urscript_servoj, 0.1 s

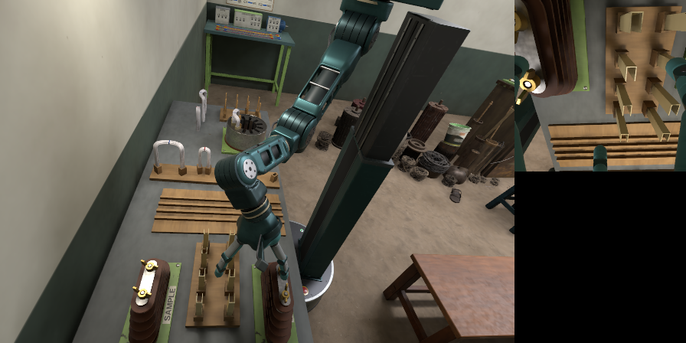R joints -62 47 53 41 -102 92, 264 503 149, 0 0 -100, 93 -36 0, 148, tips 0 -89 150, 73 42 152, -73 42 153. Torso joints 760. Base. Camera 299 848 699, -2 -77 -64, -98 -10 16
servoj([-1.0888, 0.8219, 0.9259, 0.7098, -1.7733, 1.5973])
rq_move(0)
set_thumb([0.000, -0.089, 0.150])
set_index([0.073, 0.042, 0.152])
set_middle([-0.073, 0.042, 0.153])
set_torso([0.760])
set_base([0.000, 0.000, 0.0000])

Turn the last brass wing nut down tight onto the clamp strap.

servoj([-1.0536, 0.8092, 0.9485, 0.7111, -1.7987, 1.5798])
set_thumb([0.000, -0.087, 0.152])
set_index([0.073, 0.042, 0.153])
set_middle([-0.072, 0.042, 0.152])
set_base([0.000, 0.000, -0.0005])
